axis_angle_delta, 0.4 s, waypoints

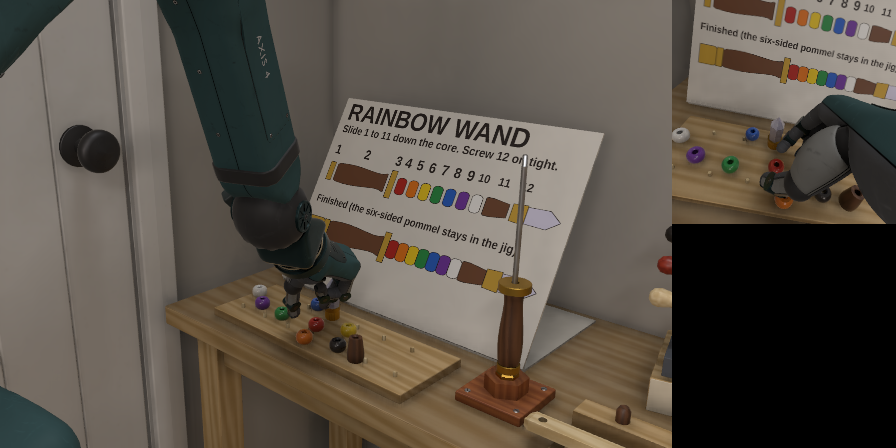R 667 -13 50, 31 39 -87, 79 -62 0, 17, tips 15 24 124, 16 69 126, 7 44 74. Camera -128 -325 434, 90 32 -31, 33 -94 0

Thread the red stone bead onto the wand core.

position: 0.7 -0.6 -1.9; rotation: -0.06 0.06 -1.00 0.5; gripper: 1.7; thumb: 0.0 0.1 -0.1; index: 0.0 0.0 0.0
